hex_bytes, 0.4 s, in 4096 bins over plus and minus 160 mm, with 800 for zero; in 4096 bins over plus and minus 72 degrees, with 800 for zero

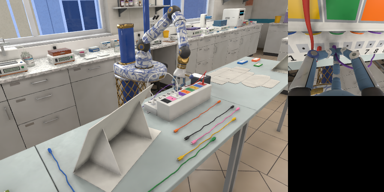R 205 514 1192, -18 98 -5, -96 -19 -22, 0, tips 0 -10 144, 6 3 146, -5 5 146. Base. Camera 593, -2 42 91, 100 4 0

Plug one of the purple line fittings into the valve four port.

80981B75E800800800EB38007F380A8138108197F0811817800800800
